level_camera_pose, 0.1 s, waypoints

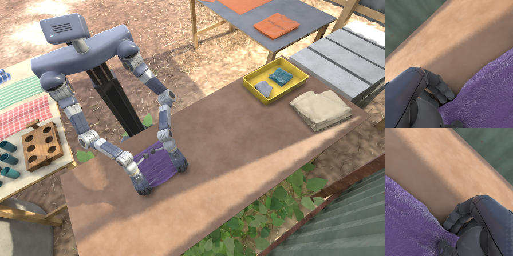R -367 1145 338, -1 100 1, 56 1 -83, 19, tips 16 34 121, 21 66 124, 4 70 124, -13 69 122, -28 71 109. L -191 1144 453, 0 100 0, -52 0 86, 36, tips 15 -22 124, 21 -72 125, 4 -75 125, -13 -71 122, -27 -73 110. Base. Camera 1959, -8 84 54, 100 9 0
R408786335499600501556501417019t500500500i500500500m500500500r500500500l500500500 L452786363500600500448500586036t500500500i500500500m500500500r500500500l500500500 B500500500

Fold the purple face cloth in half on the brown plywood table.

R408787335499600501556501417010t500505500i500495500m500496500r500496500l500496500 L452787364500600500449500586016t501486497i500507499m500505499r500502500l500501500
